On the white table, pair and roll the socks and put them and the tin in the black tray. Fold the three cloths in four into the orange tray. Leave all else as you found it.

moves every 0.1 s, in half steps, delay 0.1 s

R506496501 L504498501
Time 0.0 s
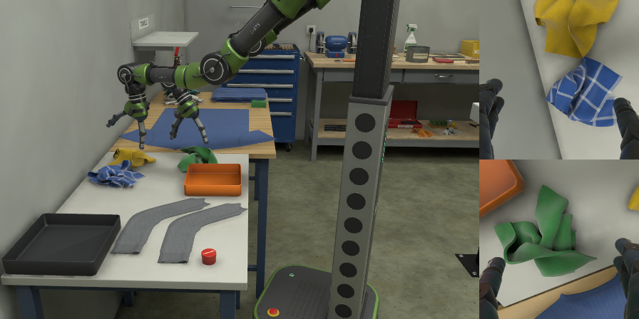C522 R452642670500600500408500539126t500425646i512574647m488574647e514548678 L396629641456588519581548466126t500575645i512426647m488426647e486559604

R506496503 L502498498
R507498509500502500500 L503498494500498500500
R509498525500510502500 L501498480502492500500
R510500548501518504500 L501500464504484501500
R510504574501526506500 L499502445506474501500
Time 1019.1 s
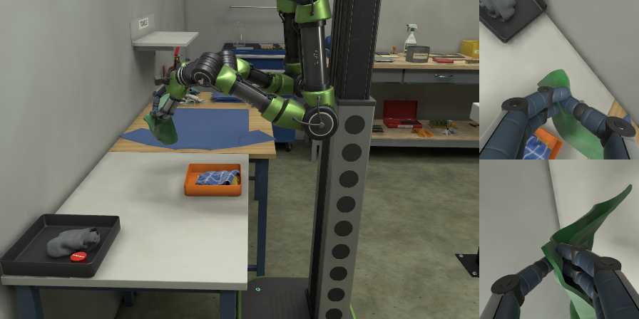C522 R438589623430571489571569490000t500492646i512505647m488505647e558587674 L438590575442581512452455575000t500510642i512504643m488497647e558587552

hold
hold
hold
hold
hold
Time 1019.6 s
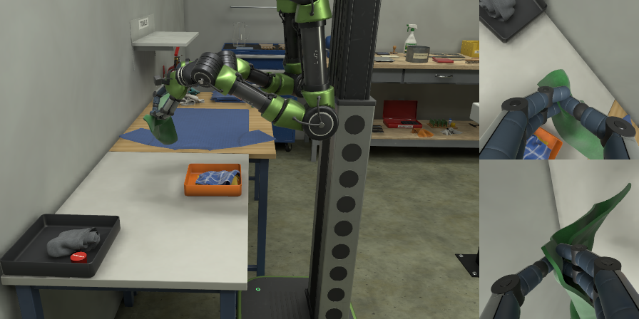C522 R438589623430571489571569490000t500492646i512505647m488505647e558587674 L438591575442581512452455575000t500510642i512504643m488497647e558587552

R500498500502500496500 L500498500500500498500
R496500500502500492500 L496500500498500494500
R488502502502500482500 L488502500498500488500
R480506502504500474500 L480506500496500482500
R474508502504502468500 L474508500496500478500
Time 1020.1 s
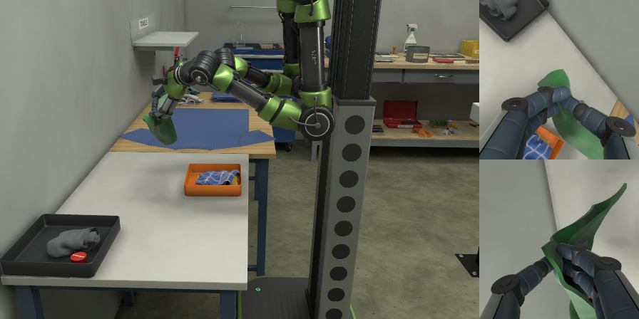C522 R437589623435575490576565491000t500492646i512505647m488505647e556587673 L437591575446583511450457575000t500509642i512504643m488497647e555588552

R472508500506502464500 L472510498494502476500
R472508500506502462500 L472508498494502474500
R472506500506500462500 L472508498494502474500
R472508500506500462500 L472508500494500474500
R472508500506500462500 L474508500494500474500
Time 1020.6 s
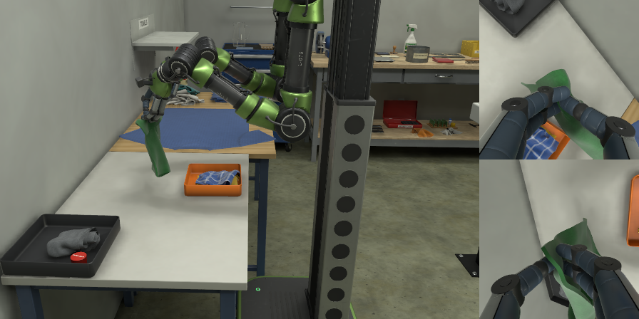C522 R431592623457590494590543492000t500492646i512505647m488505647e541589663 L430593575462592508444470577000t500509642i512504643m488497647e539589553

R472508500506502462500 L474508500494502474500
R472506502506502464500 L474508498494502474500
R474506502506502464500 L472508500496502476500
R474506502506502466500 L474508500496502478500
R480506502504500472500 L480506500496502482500
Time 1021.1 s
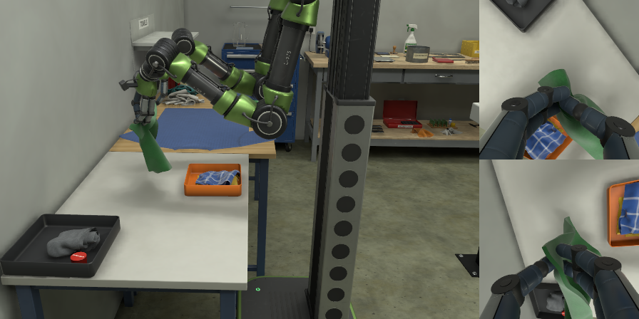C522 R425594624483598498598517492000t500492646i512505647m488505647e522586654 L425596574480598504441484579000t500509642i512504643m488497647e523587554

R488502502502500482500 L488502500
R496500502 L496500500498500494500
hold
hold
R504498500500500500500
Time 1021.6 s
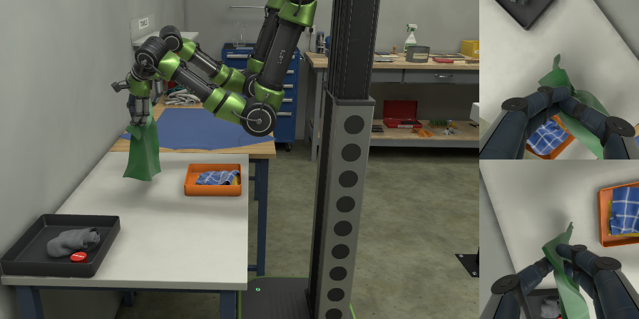C522 R423595624493600499599507492000t500493646i512505647m488505647e514584652 L422597574487599502440490579000t500509642i512503643m488497647e516586554

hold
hold
hold
hold
hold
